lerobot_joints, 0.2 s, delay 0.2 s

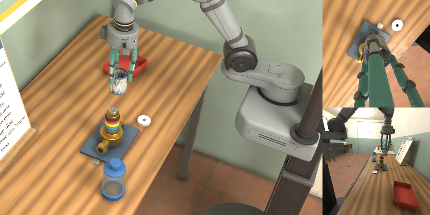R joints -8 -12 28 92 -19 71 15, 578 157 238, 0 1 -100, -26 -96 -1, 56. Torso joints 825. Camera 17 1475 1394, 21 -71 -67, -92 -38 12
{"j1.pos": -8.2, "j2.pos": -11.8, "j3.pos": 28.2, "j4.pos": 91.6, "j5.pos": -19.0, "j6.pos": 70.7, "j7.pos": 15.5, "grip.pos": 44, "t1.pos": 825.2}

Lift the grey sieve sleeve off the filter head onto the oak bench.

{"j1.pos": -4.3, "j2.pos": -6.5, "j3.pos": 34.5, "j4.pos": 96.9, "j5.pos": -15.1, "j6.pos": 56.9, "j7.pos": 28.1, "grip.pos": 41, "t1.pos": 825.2}
